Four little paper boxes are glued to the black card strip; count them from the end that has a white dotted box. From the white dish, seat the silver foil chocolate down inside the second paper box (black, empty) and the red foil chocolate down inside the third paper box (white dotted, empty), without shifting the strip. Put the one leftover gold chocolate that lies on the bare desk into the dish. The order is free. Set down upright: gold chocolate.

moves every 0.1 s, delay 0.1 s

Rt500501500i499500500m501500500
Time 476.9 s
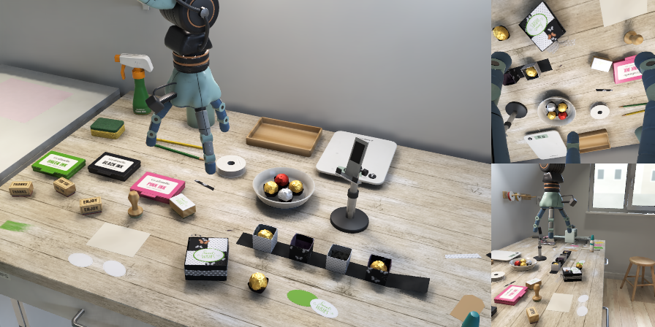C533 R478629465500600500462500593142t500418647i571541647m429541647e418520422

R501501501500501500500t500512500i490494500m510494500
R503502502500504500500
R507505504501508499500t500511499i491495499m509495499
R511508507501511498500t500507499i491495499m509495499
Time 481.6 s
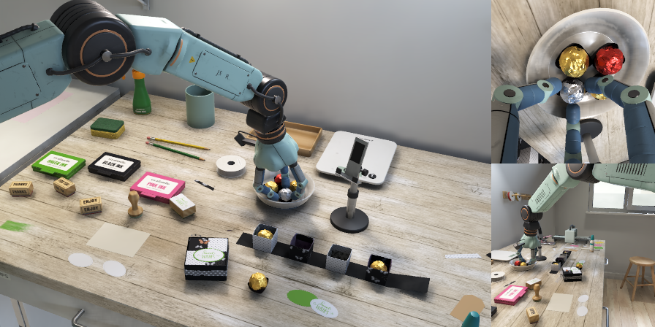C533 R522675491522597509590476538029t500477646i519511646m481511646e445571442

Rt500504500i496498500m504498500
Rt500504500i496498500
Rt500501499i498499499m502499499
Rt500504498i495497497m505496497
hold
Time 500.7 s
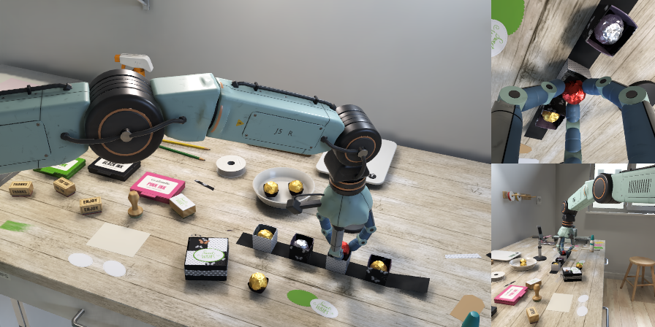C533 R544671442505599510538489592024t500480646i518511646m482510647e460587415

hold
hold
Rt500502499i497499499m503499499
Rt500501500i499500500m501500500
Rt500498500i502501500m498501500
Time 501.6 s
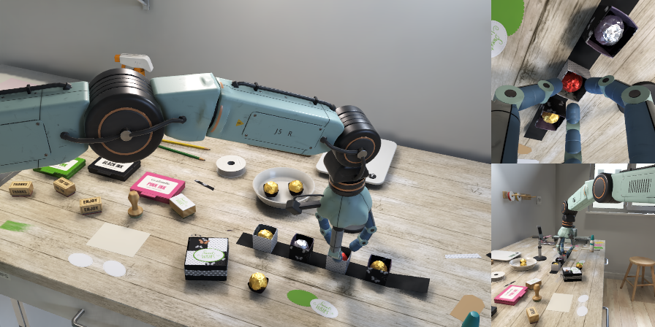C533 R544670442505599510538489592032t500476646i521513646m479512647e460587415

hold
Ri501500501
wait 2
R500494500t500497500i502501500m497502500
R500487500
R495477497m498501500
R489472494501499500500
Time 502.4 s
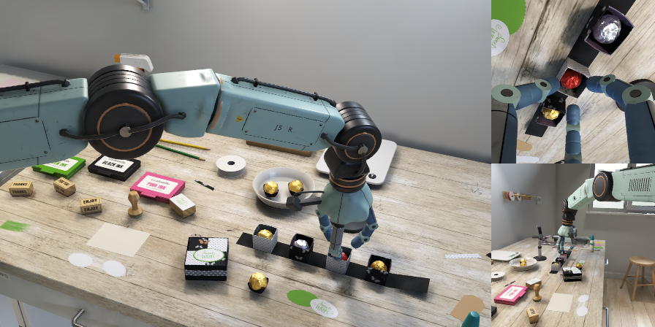C533 R544667442505599510538489592038t500473646i523513647m476514647e459580415

R478478489504497499500
R467489484505496498500
R459494480506495498500
R454499478506495498500
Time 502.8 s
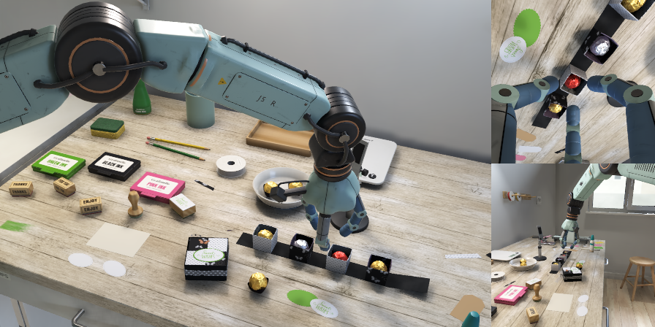C533 R533659437507598516533482593039t500472646i524514647m476514647e452553410

R452502477506495498500
R452504478507494498500
R458509481506495499500
R467516486504496499500
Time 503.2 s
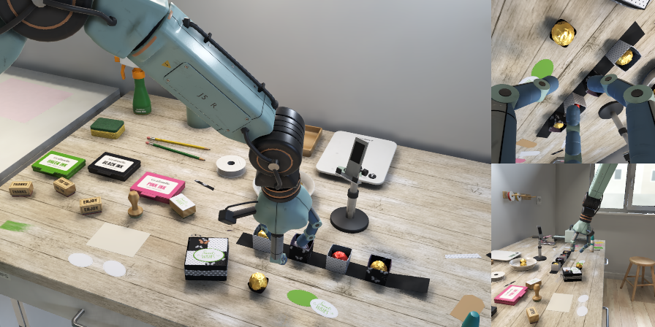C533 R513659428510596527524471593039t500472646i524514647m476514647e443538404

R480519493502497499500
R492518499
R499512501
hold
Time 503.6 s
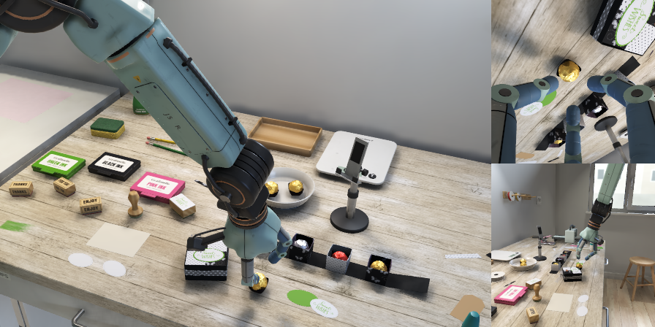C533 R505666426511595530521469593039t500472646i524514647m476514647e444539403

hold
hold
R501503501501498500500
R501506501501495500500
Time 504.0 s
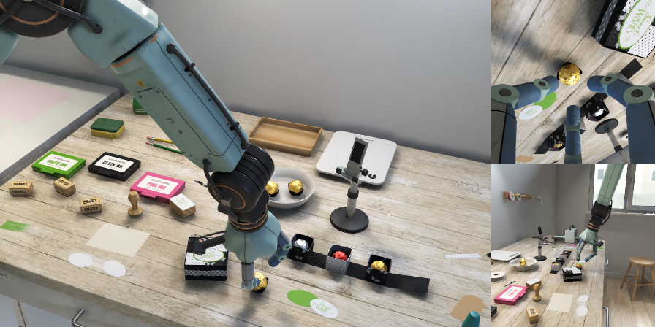C533 R506667426510595530520468593039t500472646i524514647m476514647e445540403

R501511501500492500500
R501515501499490500500
R501515502500493500500
R501513502500497500500
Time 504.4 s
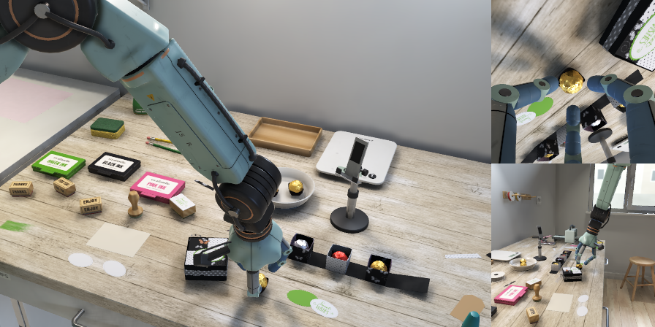C533 R506673427506595531509468594039t500472646i524514647m476514647e448545403

R501511501
R500508501
R500505501
hold
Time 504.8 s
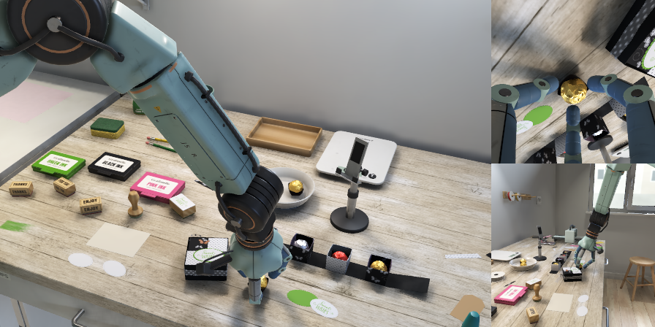C533 R506677427506595531508468595039t500472646i524514647m476514647e450547404

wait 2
Rt500504500i495497500m505497500
hold
Rt500504500m505497500
Rt500504500i495497500m505497500
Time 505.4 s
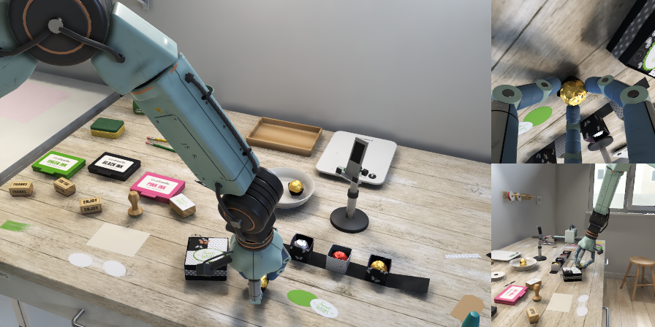C533 R506677428506595531508468595030t500476646i520511647m480511647e450547404

Rt500504500i499500499m501500499
Rt500501499i497498498m504498498
Rt500503498i493496496m507496496
Ri493496497
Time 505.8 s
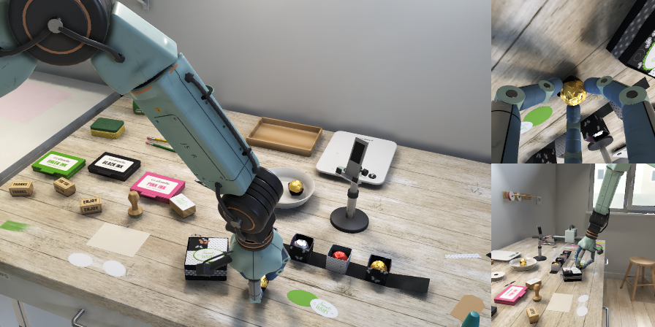C533 R506677427506595531508468595028t500477646i519511646m481511646e450547404

Rt500504499m506496498
hold
hold
R500495500i495497498
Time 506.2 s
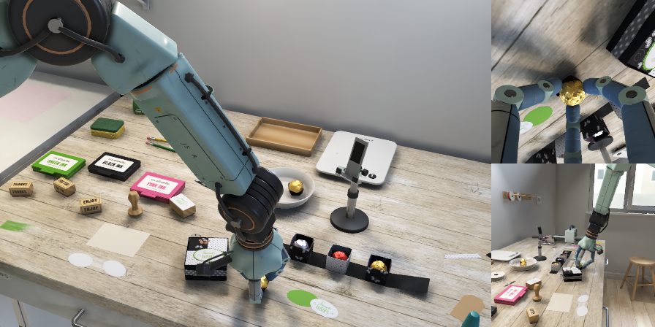C533 R506677427506595531508468595027t500477646i518511646m482510646e450547404

R499489500
R499478499
R500468501
R502465514500499500500
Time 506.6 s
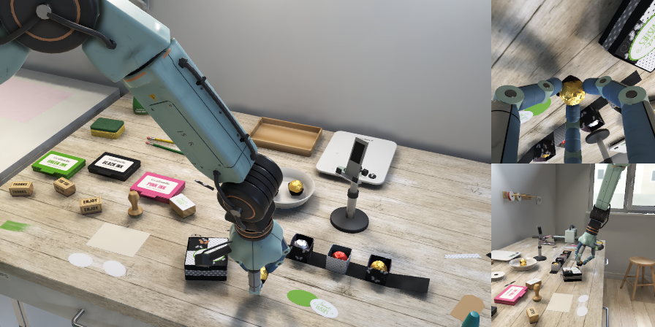C533 R506667428506595531508468595027t500477646i518510646m482510647e446541403

R505468530500497501500
R508480544500497501500
R509493551500497500500
R509499555500496500500
